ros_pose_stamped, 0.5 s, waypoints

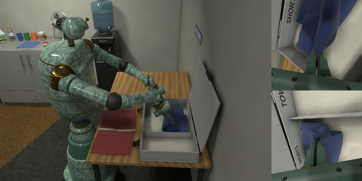R 638 -119 116, 49 4 -87, -86 -12 -49, 4. L 606 74 114, 50 3 -87, -86 -13 -50, 6. Base. Camera 561 -1223 997, -10 85 -52, 100 9 -5
right_pose: {position: {x: 0.6383, y: -0.1191, z: 0.1156}, orientation: {x: -0.726, y: 0.639, z: -0.179, w: 0.182}}
right_gripper: {position: 0.0039}
left_pose: {position: {x: 0.6063, y: 0.0736, z: 0.1139}, orientation: {x: -0.728, y: 0.634, z: -0.184, w: 0.182}}
left_gripper: {position: 0.0065}
base: {forward: 0.0000, left: 0.0000, turn_left: 0.000}

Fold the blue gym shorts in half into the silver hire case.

right_pose: {position: {x: 0.6067, y: -0.1201, z: 0.0913}, orientation: {x: -0.722, y: 0.653, z: -0.163, w: 0.160}}
right_gripper: {position: 0.0057}
left_pose: {position: {x: 0.5813, y: 0.0740, z: 0.0890}, orientation: {x: -0.723, y: 0.649, z: -0.168, w: 0.164}}
left_gripper: {position: 0.0045}
base: {forward: -0.0001, left: -0.0002, turn_left: 0.000}
